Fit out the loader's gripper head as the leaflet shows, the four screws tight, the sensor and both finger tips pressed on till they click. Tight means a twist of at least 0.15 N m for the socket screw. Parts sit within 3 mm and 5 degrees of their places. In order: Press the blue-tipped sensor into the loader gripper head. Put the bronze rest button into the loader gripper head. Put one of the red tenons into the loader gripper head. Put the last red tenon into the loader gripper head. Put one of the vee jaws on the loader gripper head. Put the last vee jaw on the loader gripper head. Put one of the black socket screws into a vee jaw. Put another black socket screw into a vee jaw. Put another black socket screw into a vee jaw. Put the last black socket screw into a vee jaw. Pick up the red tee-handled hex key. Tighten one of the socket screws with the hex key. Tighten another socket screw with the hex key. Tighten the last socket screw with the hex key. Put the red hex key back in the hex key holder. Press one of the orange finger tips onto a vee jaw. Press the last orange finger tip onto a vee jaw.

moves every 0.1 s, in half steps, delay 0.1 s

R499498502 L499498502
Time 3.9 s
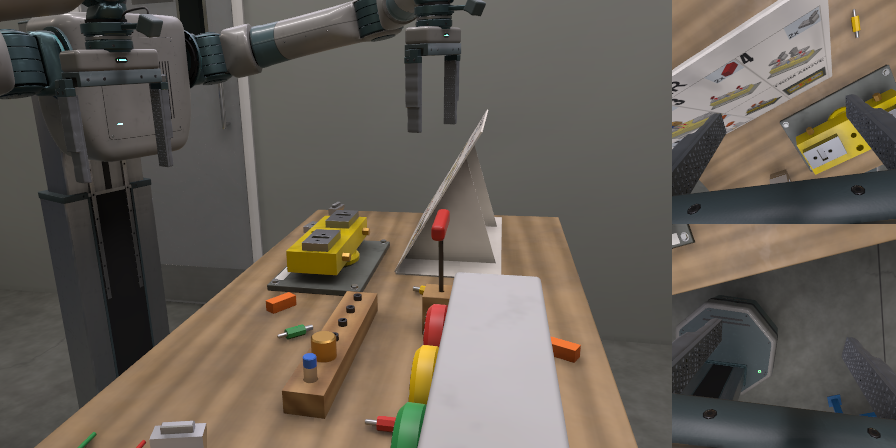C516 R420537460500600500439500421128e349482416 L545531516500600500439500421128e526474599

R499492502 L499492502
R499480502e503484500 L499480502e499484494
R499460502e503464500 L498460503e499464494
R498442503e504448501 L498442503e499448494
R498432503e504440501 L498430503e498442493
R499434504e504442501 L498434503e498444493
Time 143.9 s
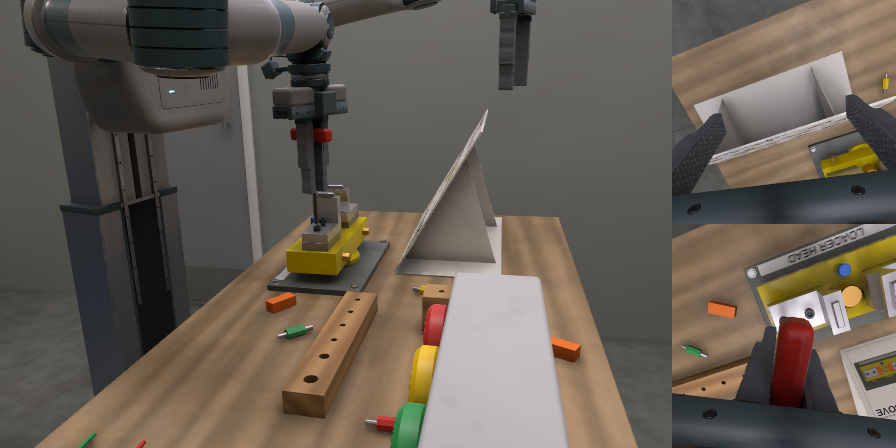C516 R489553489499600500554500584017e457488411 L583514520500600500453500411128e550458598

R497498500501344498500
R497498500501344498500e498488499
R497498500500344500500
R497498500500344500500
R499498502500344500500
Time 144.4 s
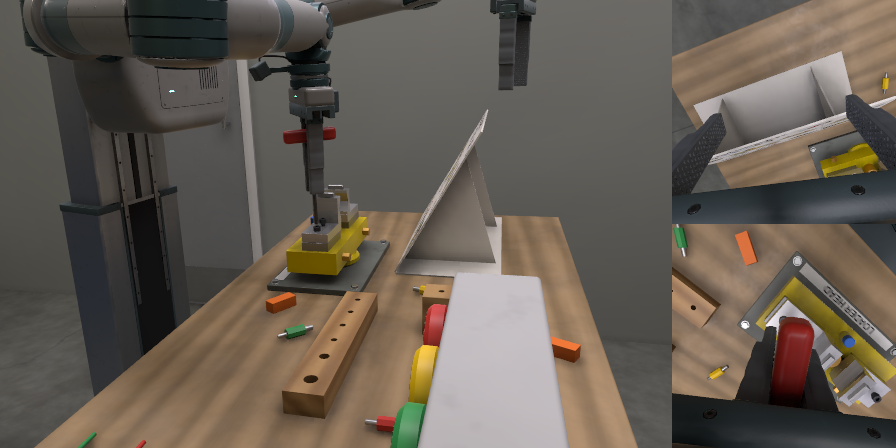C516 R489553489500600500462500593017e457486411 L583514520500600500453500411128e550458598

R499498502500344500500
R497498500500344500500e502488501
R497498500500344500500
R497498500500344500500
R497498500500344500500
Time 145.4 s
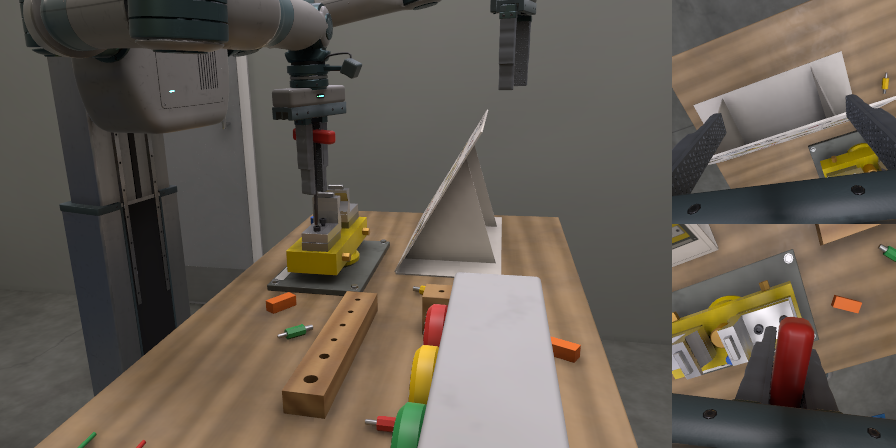C516 R489553489500600500449500414017e457482411 L583514520500600500453500411128e550458598

R497498500500342500500
R497498500500342500500
R498498499500344500500e500490500
R498498499500348500500
R498504499500386500500
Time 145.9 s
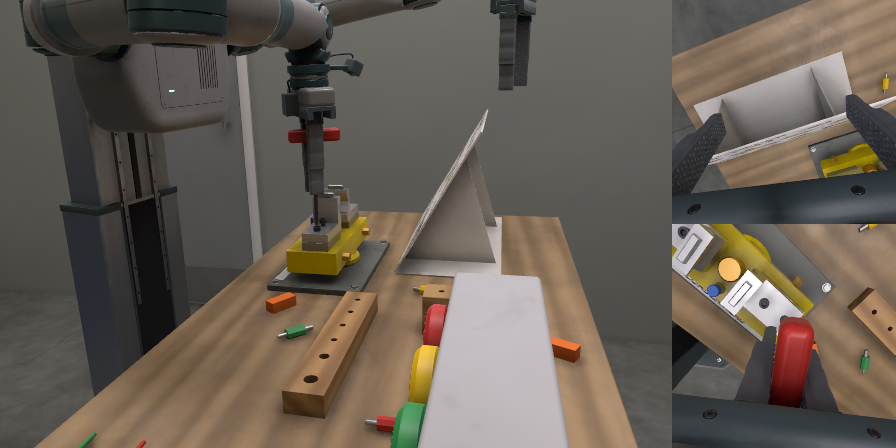C516 R489553489500600500541500409017e458480411 L583514520500600500453500411128e550457599

R497508500500440500500
R497510500500516497500
R499508502500580497500e500508500
R497504500500624500500
R497502500502644501500
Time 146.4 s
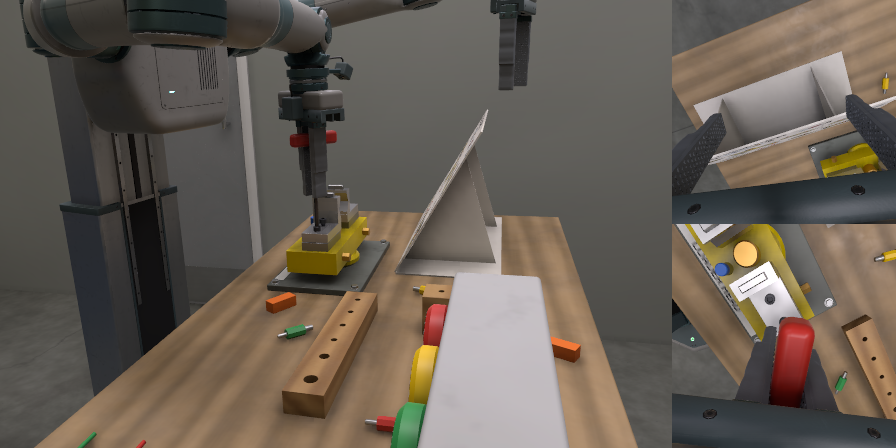C516 R489555489501600500552500414017e457481411 L583514520500600500453500411128e550458598

R497500500500652500500
R497500500500656500500
R497500500500658500500
R497500500500658500500e498512499
R497500500500656500500
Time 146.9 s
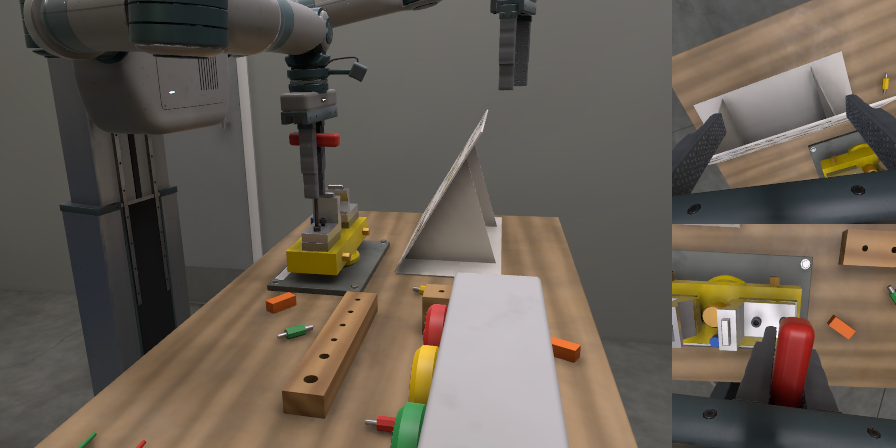C516 R489555489500600500453500412017e457483411 L583514520500600500453500411128e550458598

R499500502500656500500
R499500502500656500500
R499500502500658500500
R497500500500658500500e497514498
R497500500501658498500
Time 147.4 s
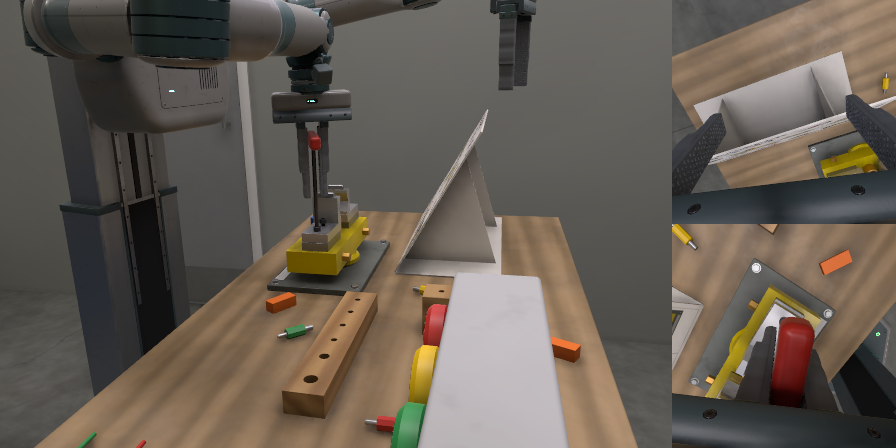C516 R489555489500600499400500498017e458486411 L583514520500600500453500411128e550458598

R497500500500656500500
R497500500500656500500
R497500500500656500500
R497500500500658500500e497516500
R497498500500658500500
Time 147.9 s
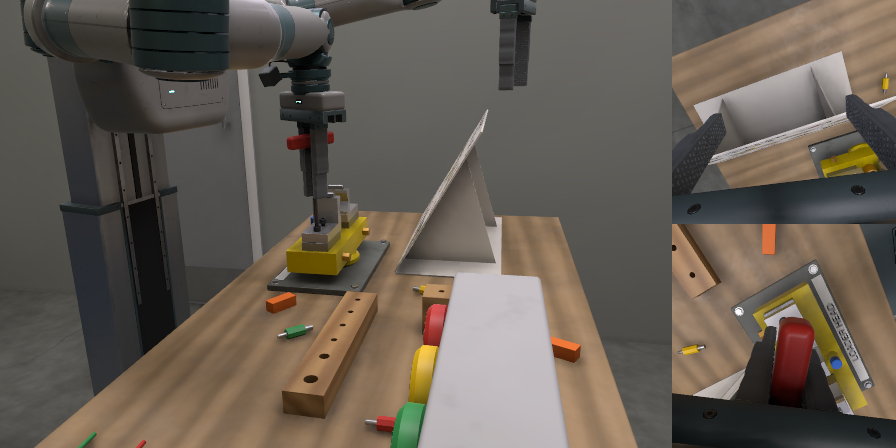C516 R489555489500600500449500586017e457489411 L583514520500600500453500411128e550458598

R497498500500658500500
R497498500500656500500
R497498500500656500500e497516500
R497498500500656500500
R497498500500658500500
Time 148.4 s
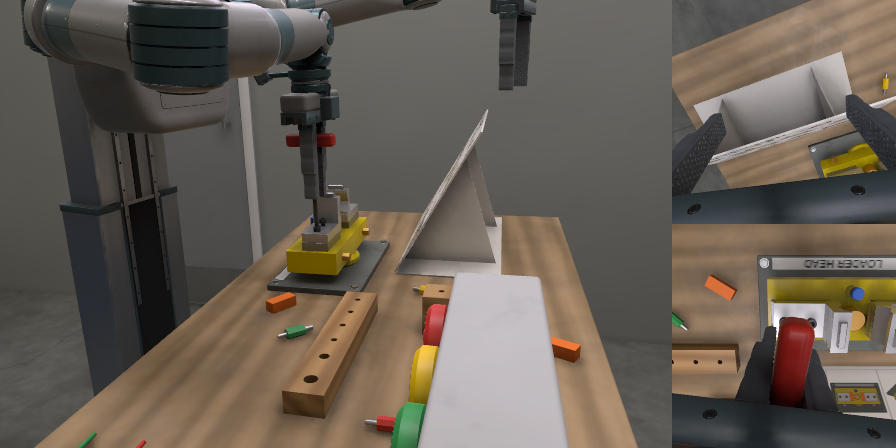C516 R489555489500600500551500586017e457492411 L583514520500600500453500411128e550458598

R497498500500656500500
R497498500500626500500e497514500
R497498500500580500500
hold
hold
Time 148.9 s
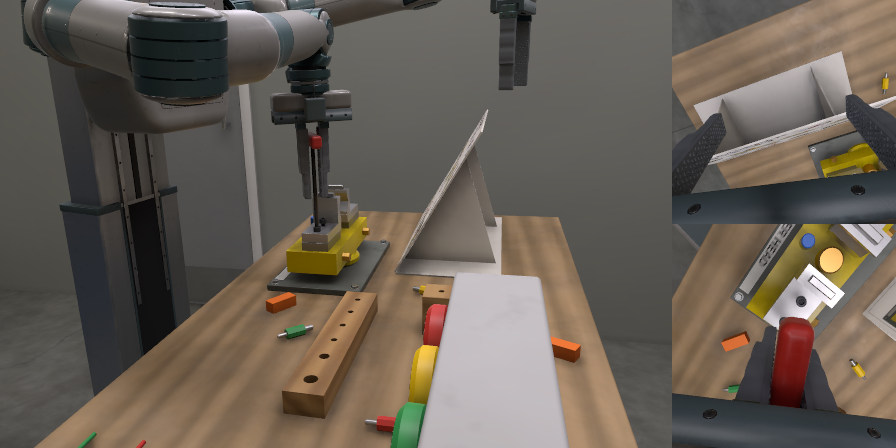C516 R489555489500600500598500519017e456495412 L583514520500600500453500411128e550458599

hold
R497498500500502500500
hold
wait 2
R497492500500492500500
R497484500500478500500
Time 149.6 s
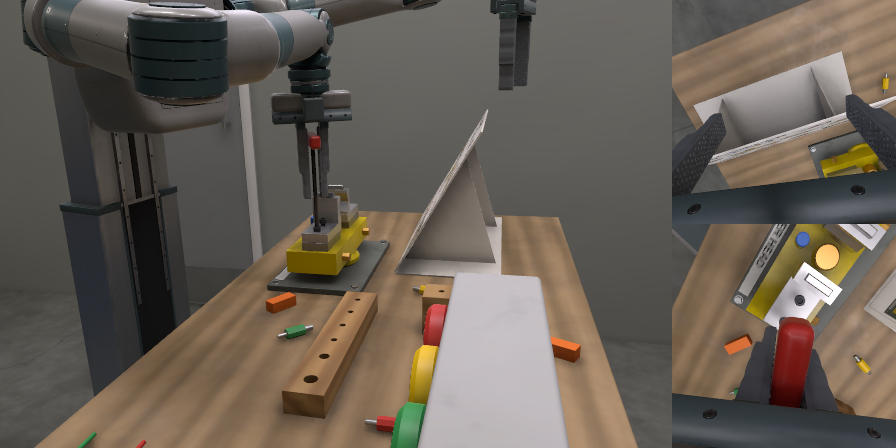C516 R489555489500600500599500516017e456495411 L583514520500600500453500411128e550458598

R497482500500438500500
R499486502500398500500
R499492502500366500500e503484500
R499496502500350500500e503482500
R497498500500346500500
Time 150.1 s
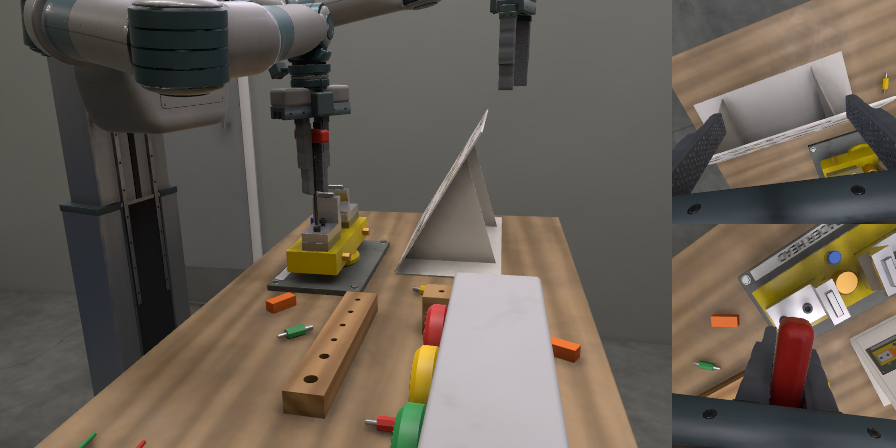C516 R489553489500600500569500572017e457492411 L583514520500600500453500411128e550458598

R497498500500344500500
R497498500501342498500
R497498500501342498500e498488499
R497500500500342500500
R497500500500342500500
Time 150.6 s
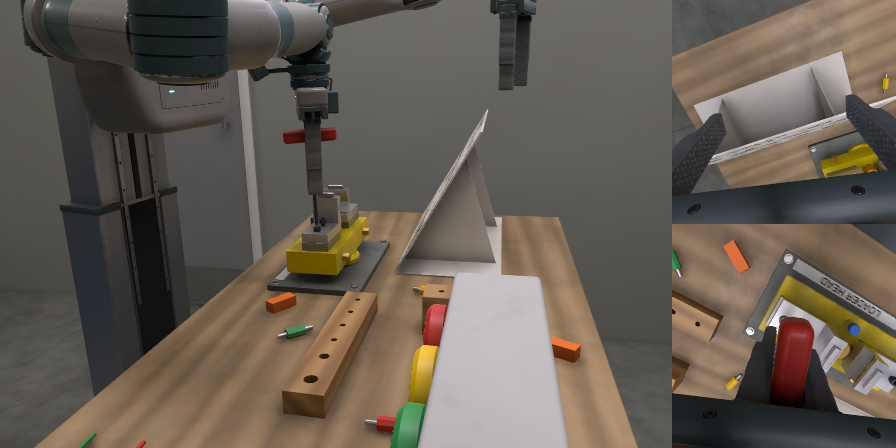C516 R489553489500600500471500596017e457489411 L583514520500600500453500411128e550458598

R496498502500342500500
R499498502500342500500e500488497
R497498500500342500500
R497498500500342500500
R497498500500342500500e500488500
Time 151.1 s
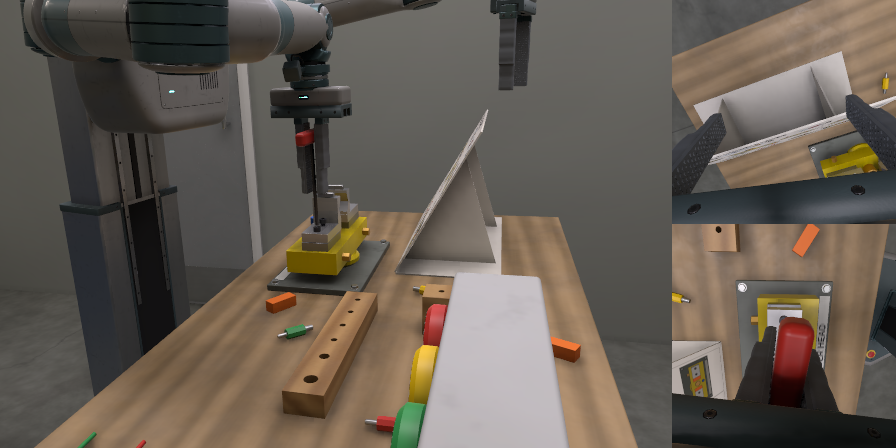C516 R489553489500600500405500530017e457487411 L583514520500600500453500411128e550458598

R497498500500340500500
R497498500500340500500
R497500500500342500500
R497498500500342500500e502486501
R497498500500350500500
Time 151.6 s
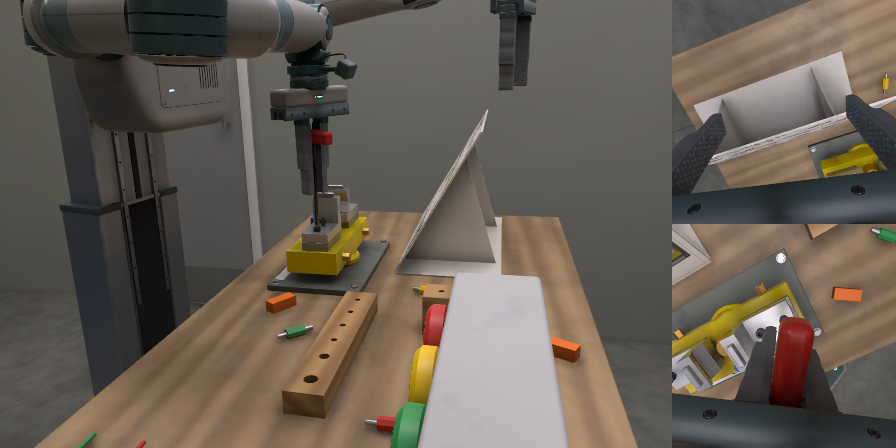C516 R489554489500600500436500423017e457485411 L583514520500600500453500411128e550457599

R497500500500388500500
R497502500
R497506500500478500500
R497508500500510500500
R497508500498554499500
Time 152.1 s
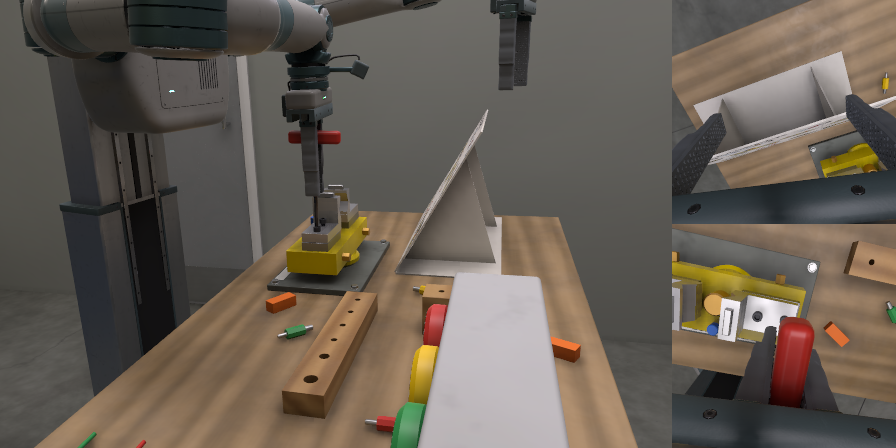C516 R489554489500600500478500403017e457484411 L583514520500600500453500411128e550458598

R499506502498598499500
R499502502500630500500e498514499
R497500500500646500500
R497500500503652500500
R497500500501656498500
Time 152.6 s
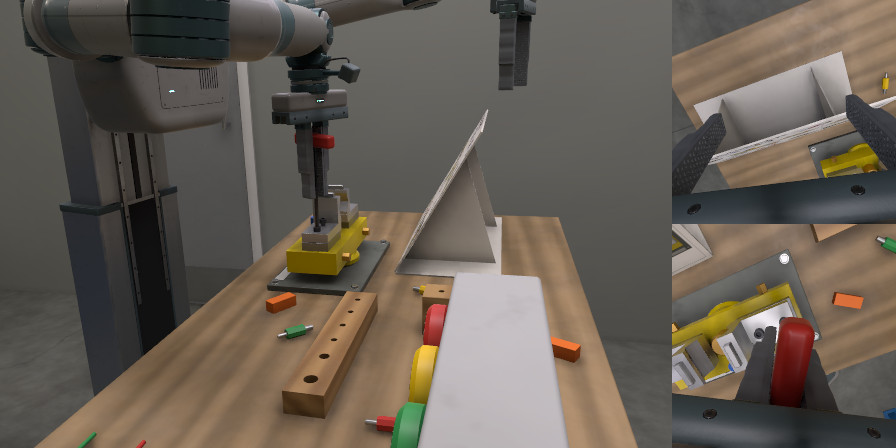C516 R489555489500600499420500440017e458486411 L583514520500600500453500411128e550458598

R497500500500656500500e499518502
R497500500500656500500
R497500500500656500500
R497500500500656500500e499514502
R497500500500656500500
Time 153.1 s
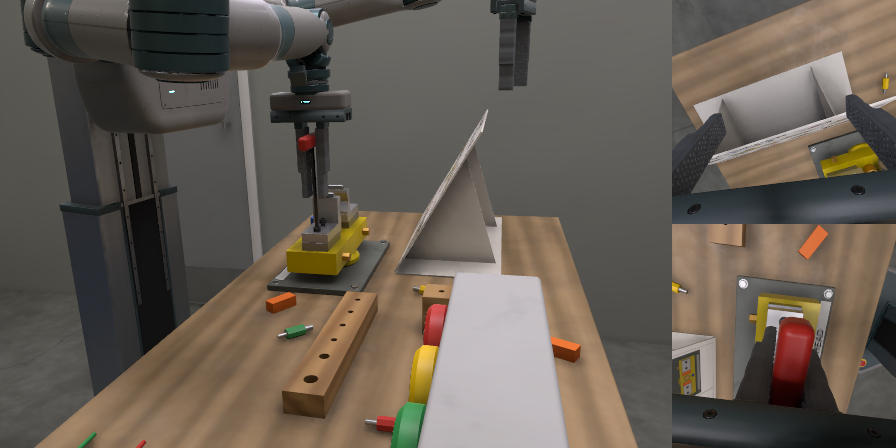C516 R489555489500600500413500550017e457490411 L583514520500600500453500411128e550458598

R497500500500648500500
R497500500500608500500
R497500500500564500500
hold
hold
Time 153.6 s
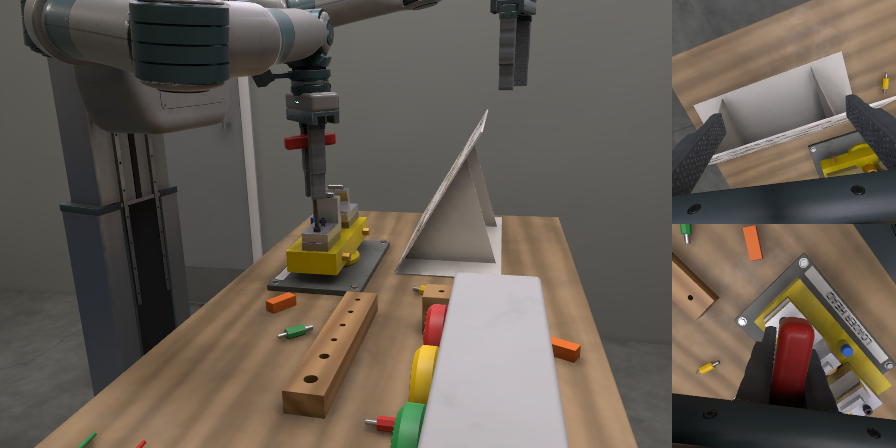C516 R489555489500600500464500593017e457492411 L583514520500600500453500411128e550458598

hold
hold
R497498500500546500500
R497498500500584500500
R497498500500584500500
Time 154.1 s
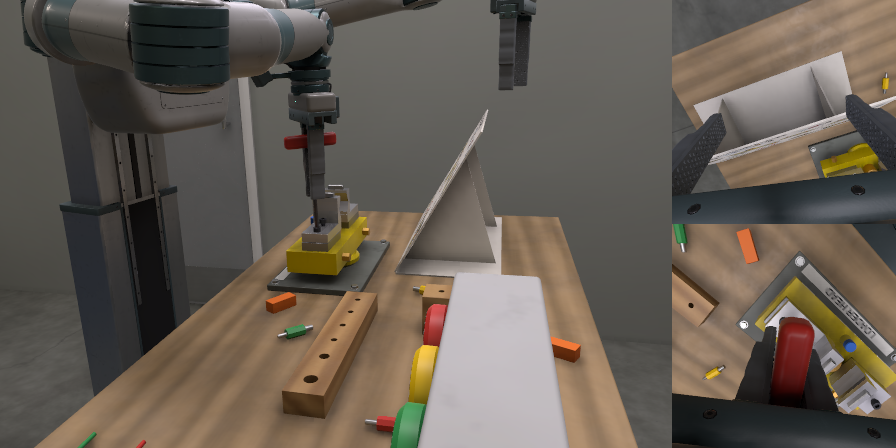C516 R489555489500600500482500598017e457493411 L583514520500600500453500411128e550458598

R497498500500556500500
hold
hold
hold
hold
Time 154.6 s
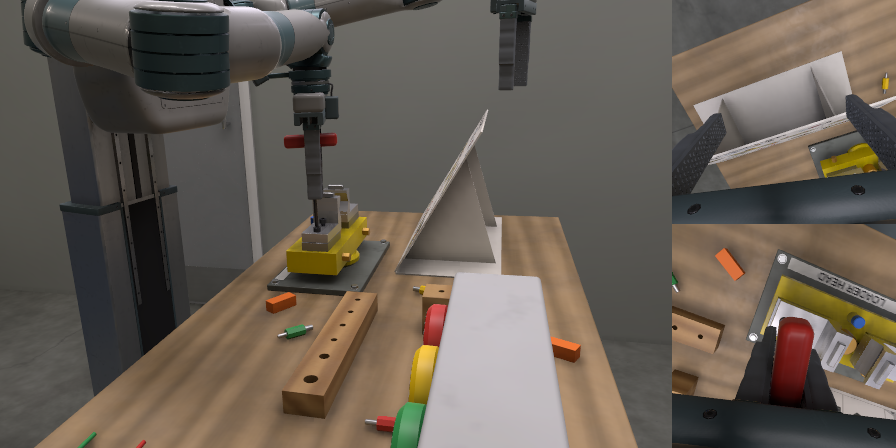C516 R489555489500600500505500600017e457494412 L583514520500600500453500411128e550458599

R497496500500496500500e498492496
R497494500500488500500
R497488500500482500500
R497482500500472500500
R496480502500450500500
R498484503500424500500
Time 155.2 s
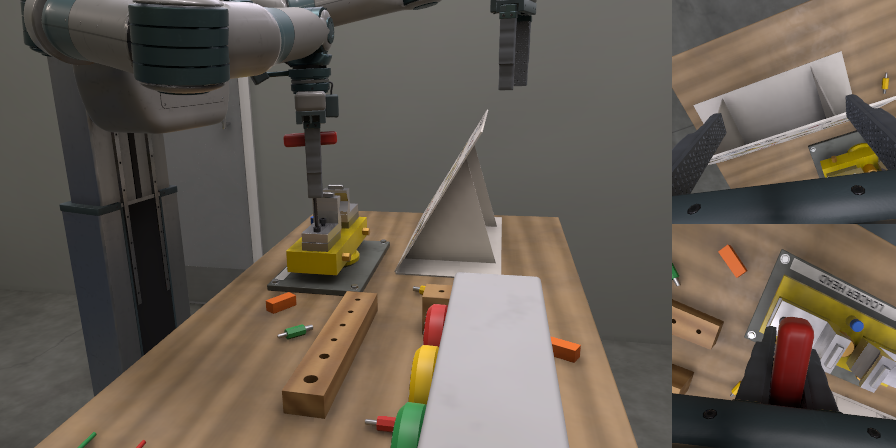C516 R489554489500600500497500600017e457492411 L583514520500600500453500411128e550457599

R499486504500396500500
R501490506500374500500
R501492508500362500500
R500494510500356500500e508484503
R500494510500354500500
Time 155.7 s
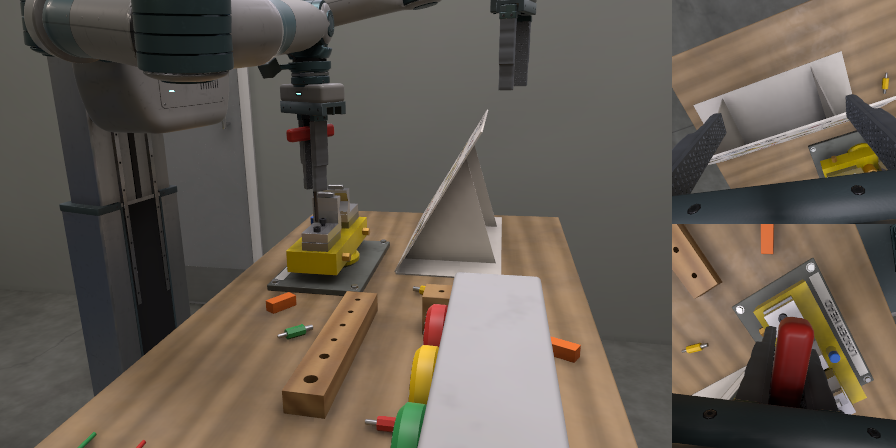C516 R490552490500600500435500576017e458489412 L583514520500600500453500411128e550458598

R502494511500354500500
R500494513500354500500
R500496513502354501500
R500496513500354500500
R500498513500352500500e510488507
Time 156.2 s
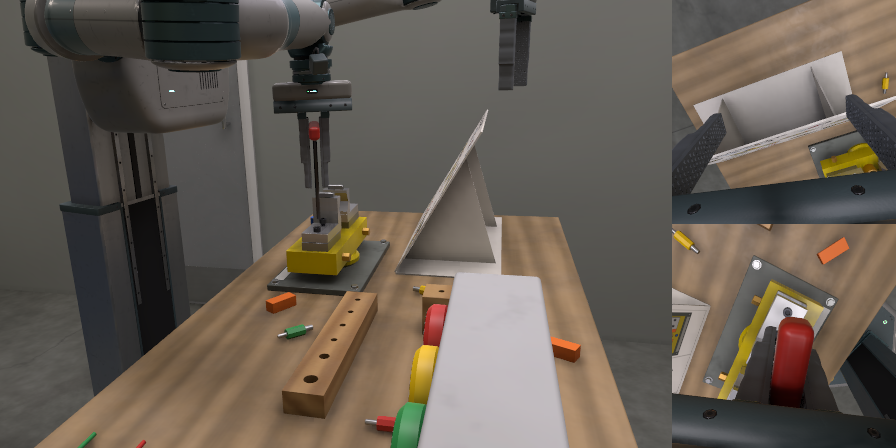C516 R490551492500600500401500487017e460487413 L583514520500600500453500411128e550458598

R502498514500352500500
R502498514500352500500
R502496514500354500500
R500498513500354500500
R500498513500354500500
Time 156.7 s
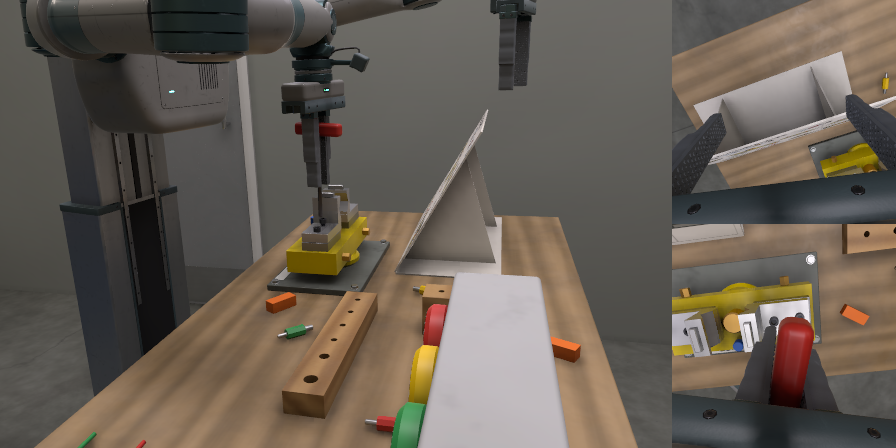C516 R491551495500600500457500410017e462485415 L583514520500600500453500411128e550458598

R500500513500358500500
R502498511500370500500e508490506
R500500510500384500500
R500500507500404500500
R498500506500424500500
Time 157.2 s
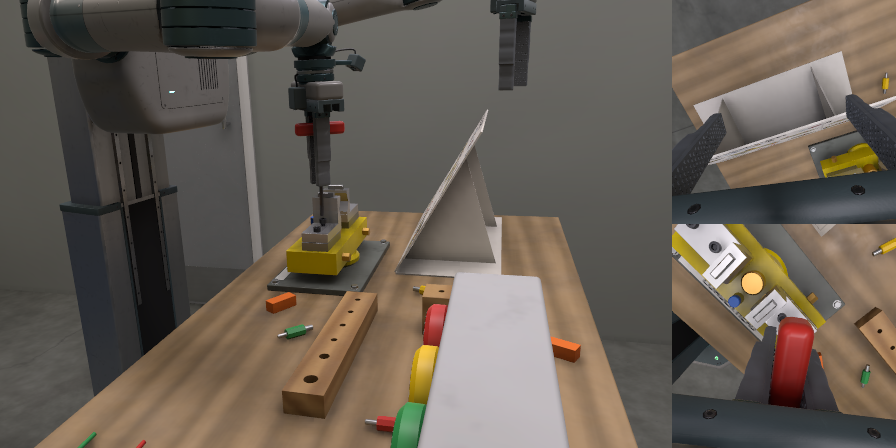C516 R491551497500600500552500415017e464483417 L583514520500600500453500411128e550458598

R499500504501444498500
R499500502501458498500
R499502502501474498500
R497506500
R497508500500500500500
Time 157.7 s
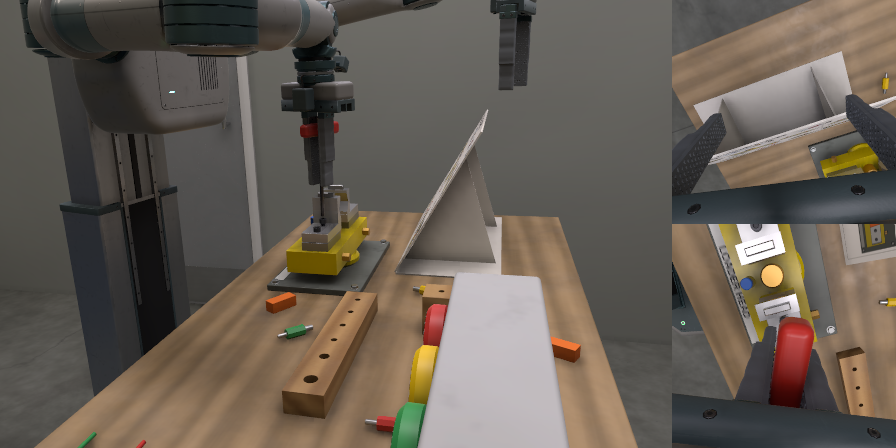C516 R492552498500600500577500436017e465483417 L583514520500600500453500411128e550458598

R497510500500516500500
R497508500500556500500
R497506500500600500500
R497504500500632500500
R497502500500648500500e498510499
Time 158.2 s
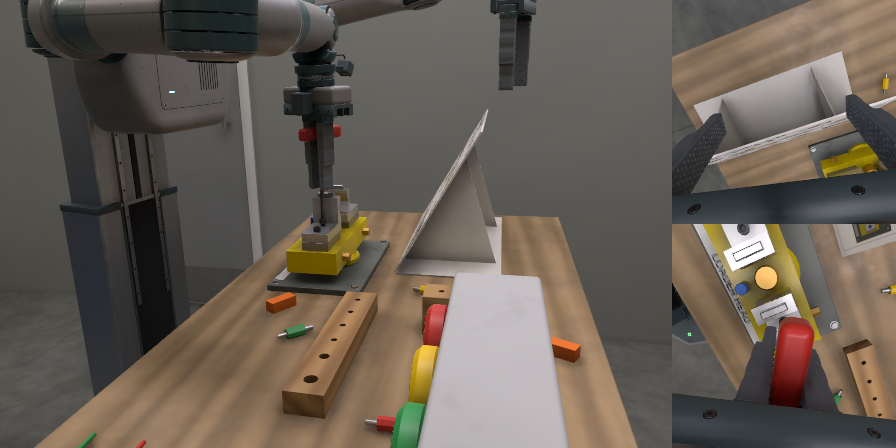C516 R492554498500600500554500416017e465486418 L583514520500600500453500411128e550458598

R497500500500654500500
R497500500500656500500
R497500500500658500500
R497500500500658500500
R497500500500658500500
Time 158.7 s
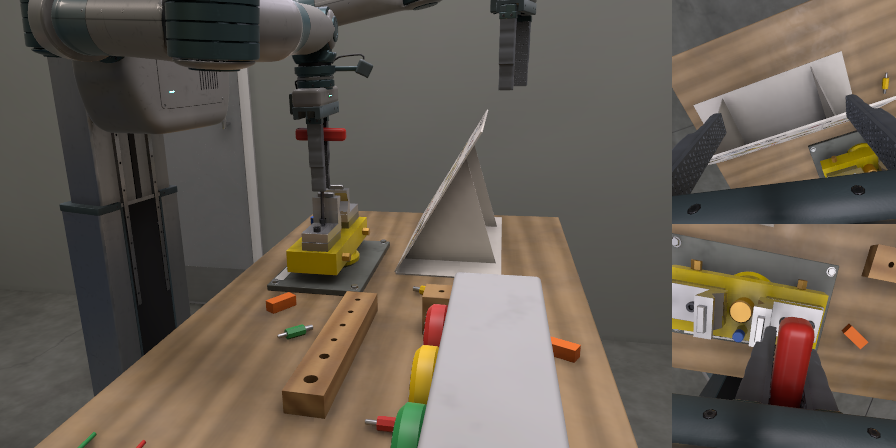C516 R492554498500600499465500406017e465487418 L583514520500600500453500411128e550458598

R497500500500656500500
R497500500500656500500
R497500500501656498500
R497500500501658498500e496516499
R497500500501658498500
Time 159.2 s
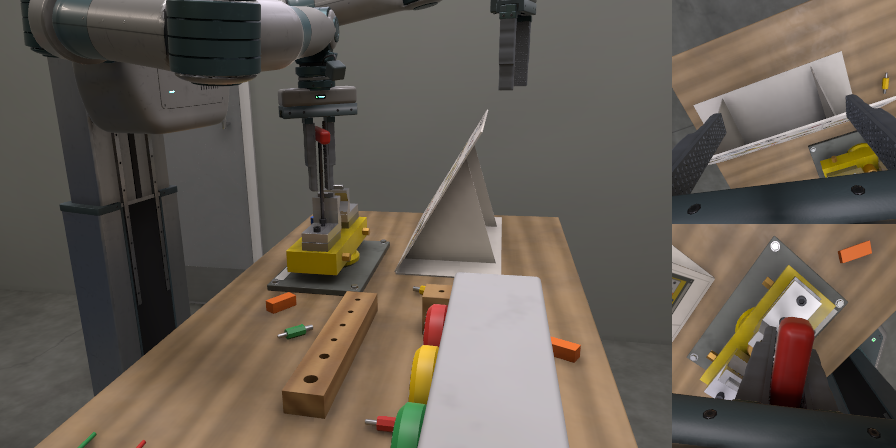C516 R492554498500600499400500496017e465492418 L583514520500600500453500411128e550458598

R497500500500658500500
R497500500502656501500
R497500500500656500500
R497500500500656500500
R497498500500658500500e497516500
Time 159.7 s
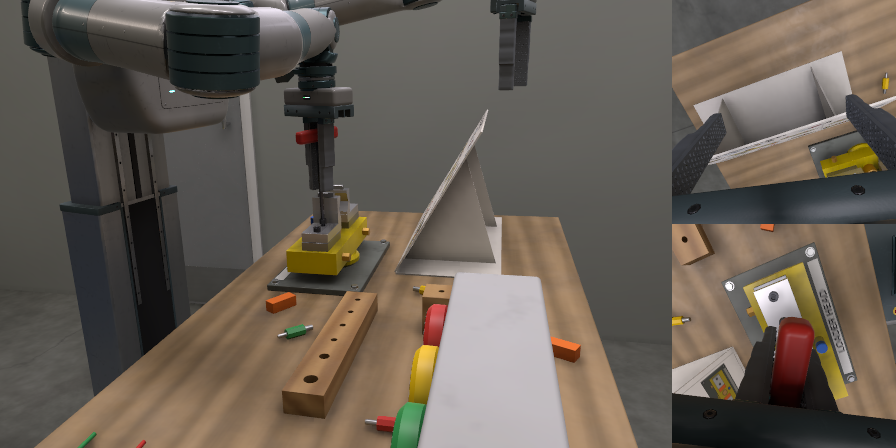C516 R492554498500600500448500585017e464495419 L583514520500600500453500411128e550458598

R497498500500658500500
R497498500500658500500
R497500500500656500500
R497500500500656500500
R497500500500656500500
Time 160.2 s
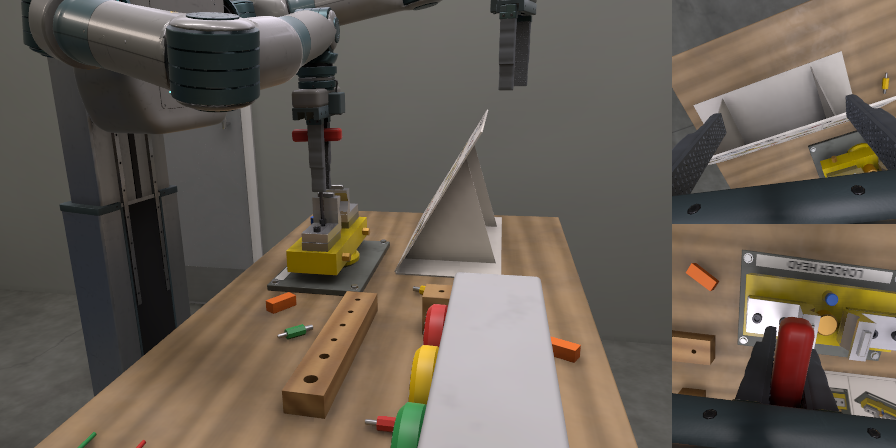C516 R492554498500600500549500587017e464499419 L583514520500600500453500411128e550458599

R497500500500654500500
R497498500500620500500
hold
hold
R497498500500512500500
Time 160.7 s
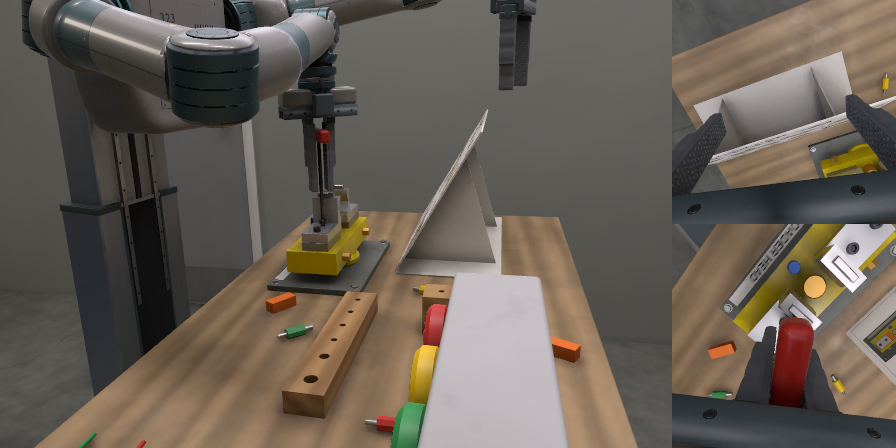C516 R492554498500600500597500524017e463502420 L583514520500600500453500411128e550458598

hold
hold
hold
R497492500500492500500e500478493
R497484500500478500500e503456490
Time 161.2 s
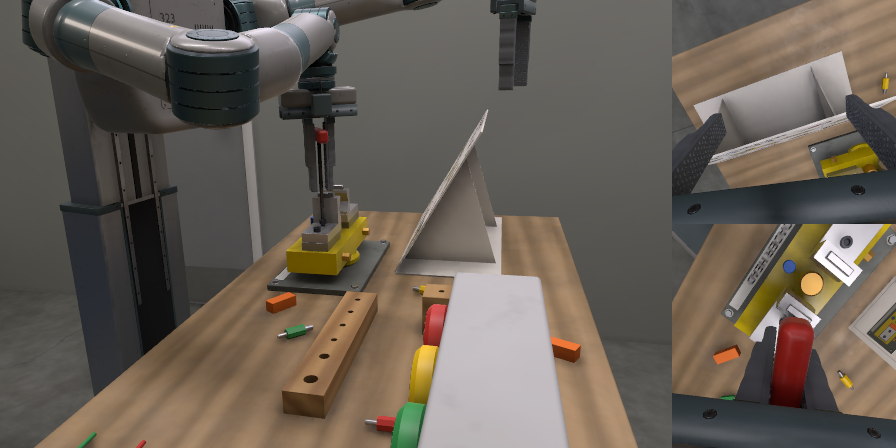C516 R492554498500600500598500521017e463502420 L583514520500600500453500411128e550458598

R497482500500438500500e506414485
R497486500500398500500e505416486
R497492500500366500500e503436490
R497496500502352501500e499468494
R497498500502346501500
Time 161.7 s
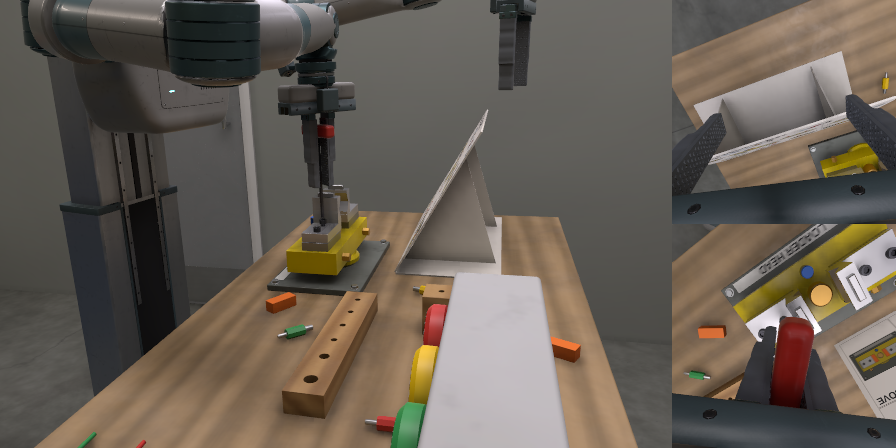C516 R492552498500600500579500561017e465490418 L583514520500600500453500411128e550458598

R497498500503346500500
R497498500501344498500
R497498500501344498500e498486496
R497498500500344500500
R497498500500344500500
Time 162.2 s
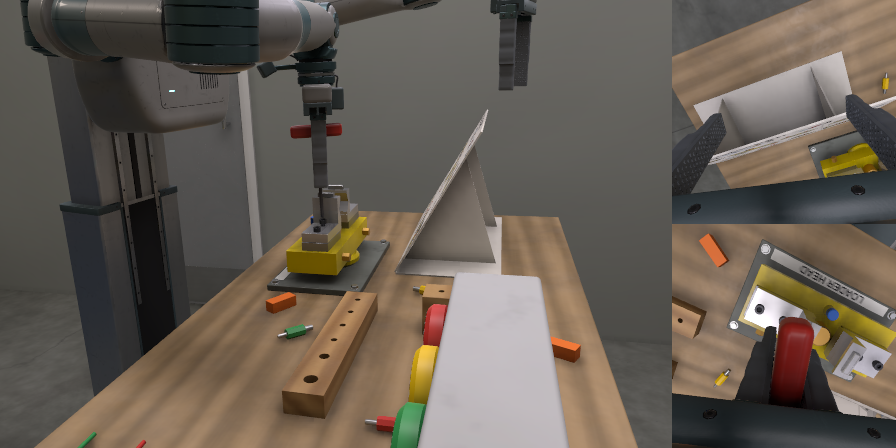C516 R492552498500600500487500599017e465487418 L583514520500600500453500411128e550458598

R497498500500344500500
R497498500500344500500
R497498500500344500500
R497498500500344500500e500486497
R497498500500344500500
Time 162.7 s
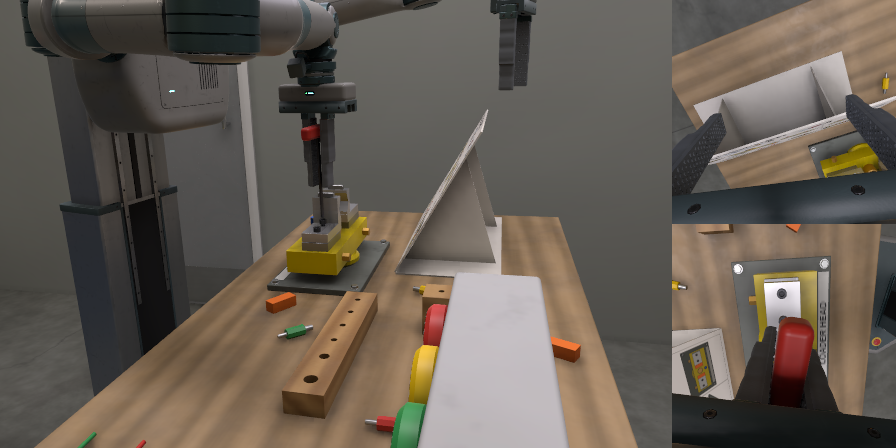C516 R492552498500600500404500527017e465484418 L583514520500600500453500411128e550458598

R497498500500344500500
R497498500500344500500
R498498499500344500500
R498498499500344500500e498492499
R498498499500344500500
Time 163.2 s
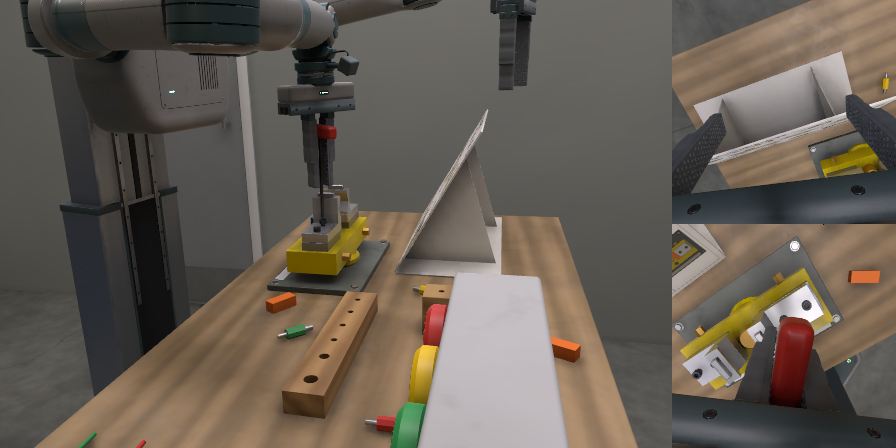C516 R492552498500600500422500437017e465483418 L583514520500600500453500411128e550458598

R497498500500344500500
R497500500500344500500
R497498500500342500500
R497498500500342500500e500486497
R498498499500346500500
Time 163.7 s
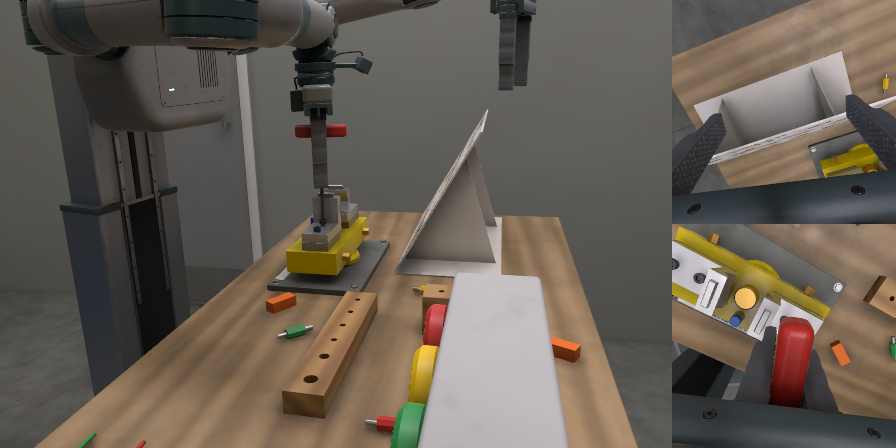C516 R492552498500600500516500401017e465481418 L583514520500600500453500411128e550457599

R497504500500386500500
R497506500500442500500
R497510500500516500500
R497508500500580500500
R497504500500624500500
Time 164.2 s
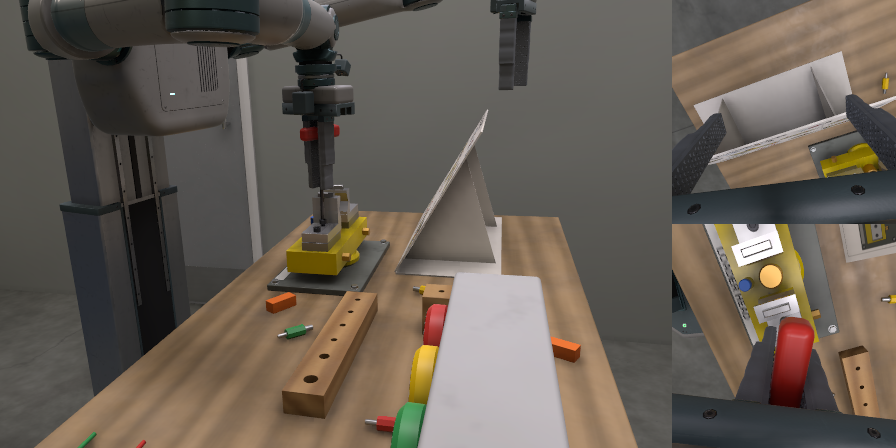C516 R492553498500600500573500431017e465480418 L583514520500600500454500411128e550458598

R497502500500646500500
R497502500500654500500
R497502500500656500500
R497500500500656500500e497514498
R497500500501656498500
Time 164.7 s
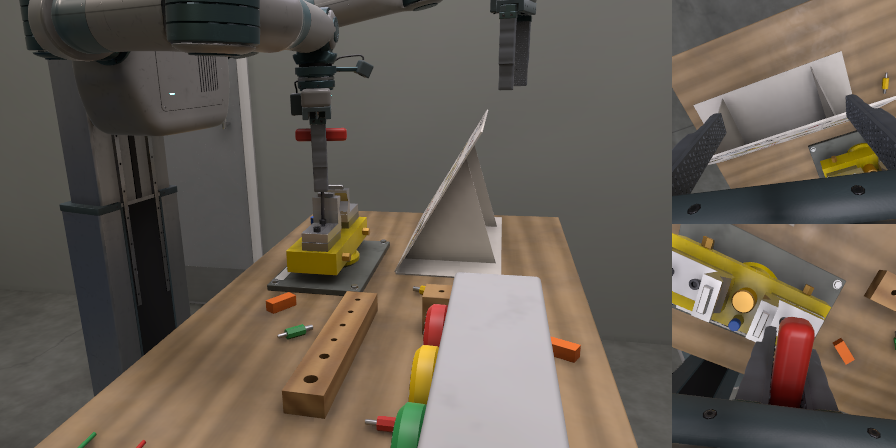C516 R492554498500600500489500401017e465483418 L583514520500600500453500411128e550458598

R497500500500656500500
R497500500500656500500
R497500500500656500500e498512499
R497500500500656500500
R497498500500658500500
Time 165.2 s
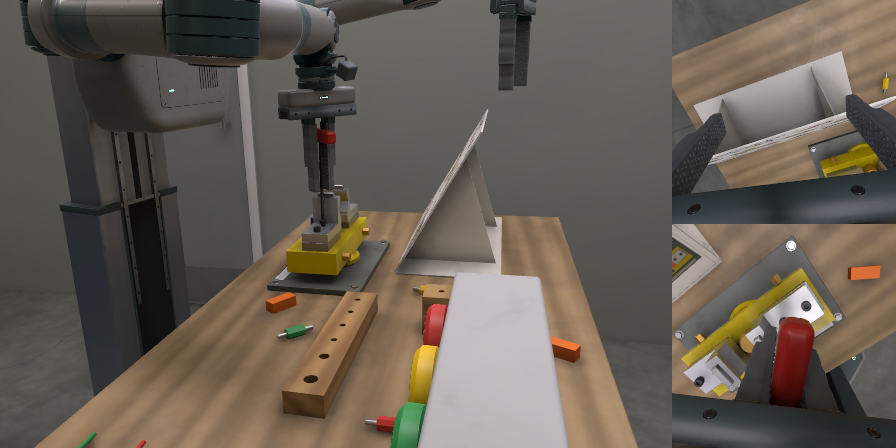C516 R492554498500600499408500461017e465486418 L583514520500600500453500411128e550457599

R497498500500658500500
R497498500500658500500
R497498500500656500500
R497498500500656500500
R497498500500656500500e497514500
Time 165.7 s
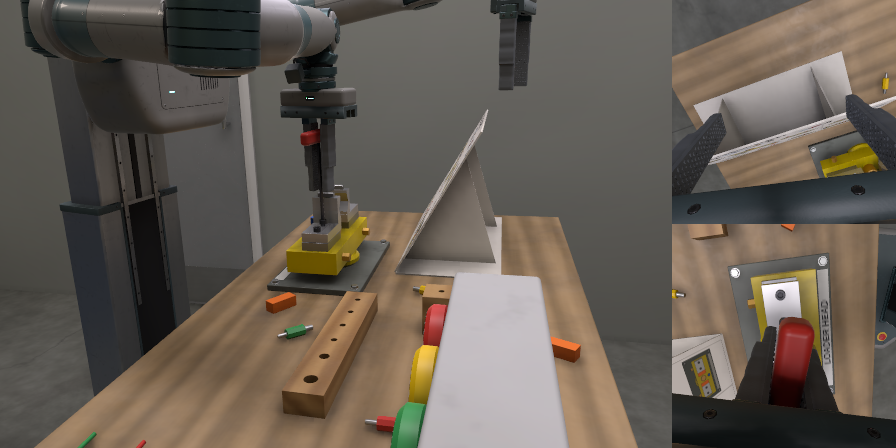C516 R492554498499600500428500569017e465490418 L583514520500600500453500411128e550458598

R497498500500656500500
R497498500500656500500
R497498500500658500500
R497498500500658500500
R497498500500658500500e496518499
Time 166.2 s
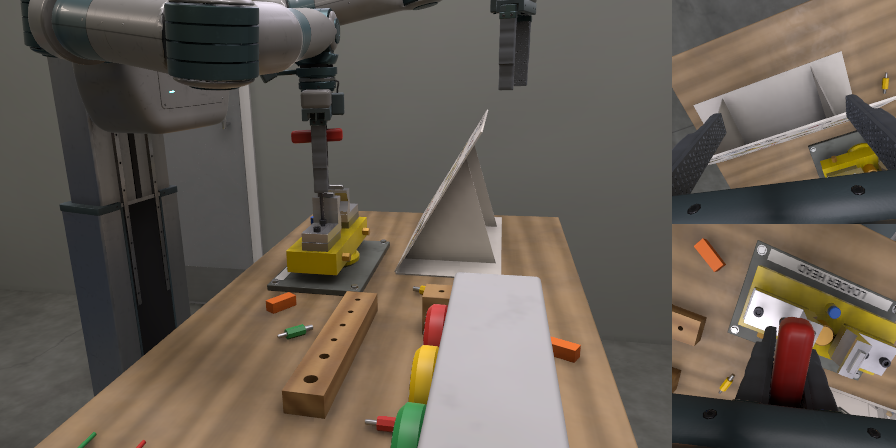C516 R492554498499600500515500599017e464492418 L583514520500600500453500411128e550458599

R496498502500656500500
R496498502500656500500
R497498500500626500500
R497498500500582500500
hold
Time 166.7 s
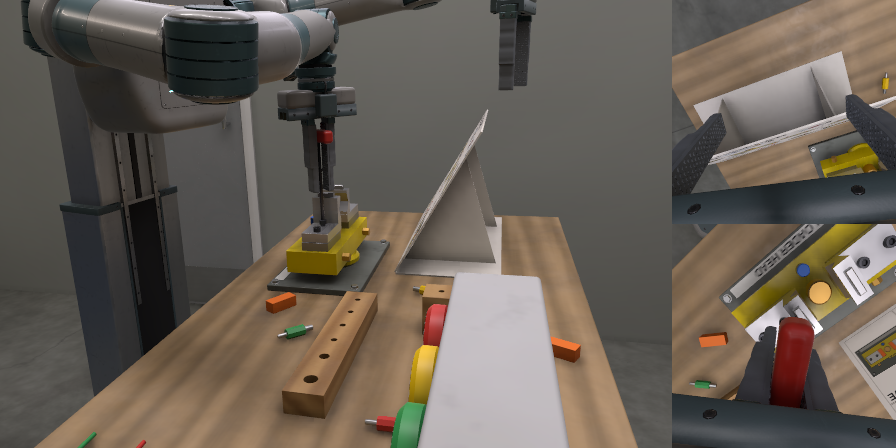C516 R492554498500600500593500538017e464495418 L583514520500600500453500411128e550458599

hold
hold
hold
hold
R497492500500492500500
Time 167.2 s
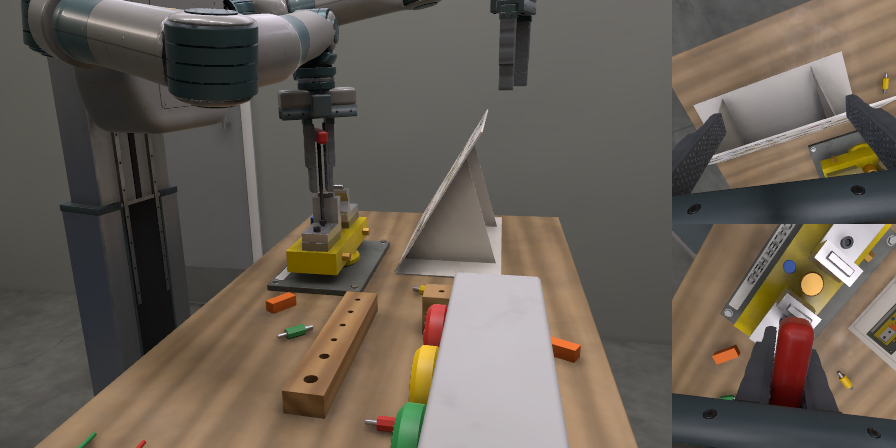C516 R492554498500600500598500521017e464496418 L583514520500600500453500411128e550458599

R497484500500478500500e502474497
R497482500500440500500e505444494
R497486500500398500500e503444492
R497492500500368500500e502454494
R497496500502352501500
